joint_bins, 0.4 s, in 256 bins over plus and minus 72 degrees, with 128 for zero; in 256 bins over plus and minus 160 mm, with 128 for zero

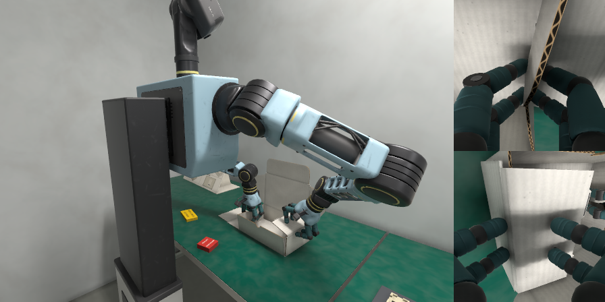R joints 44 56 -81 103 88 -44 -56, 387 -131 897, 1 55 -83, 1 83 55, 38, tips 19 -27 112, 19 27 112, -19 27 112, -19 -29 113. L joints 43 29 -84 96 39 -74 -19, 400 79 849, 15 0 -99, -1 100 0, 0, tips 18 5 129, 19 -7 131, -19 -6 130, -19 5 129. Torso joints 845. Base. Camera -298 -567 1337, 64 75 -19, 76 -65 -2

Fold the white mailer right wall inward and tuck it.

131 124 125 129 114 120 142 46 128 131 127 128 124 126 128 124 126 128 131 127 128 128 128 128 128 128 128 0 128 128 128 128 128 128 128 128 128 128 128 128 128 128 128 128
